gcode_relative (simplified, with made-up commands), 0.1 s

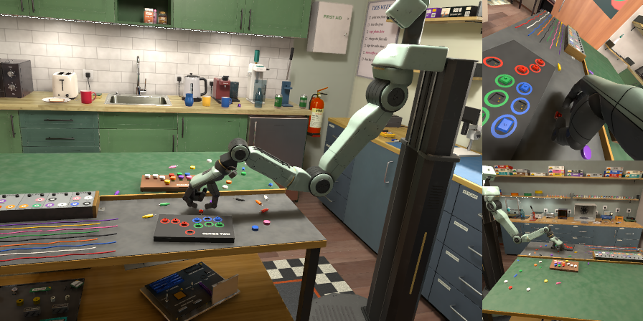R 731 140 19, 0 0 -100, 100 -3 0, 13, tips 23 34 129, 24 78 130, 8 53 89, -13 48 80. Base. Camera 613 1391 630, -1 -95 -31, -100 -1 7

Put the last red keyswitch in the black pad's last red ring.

G91 G1 X0.1 Y0.0 Z-3.5
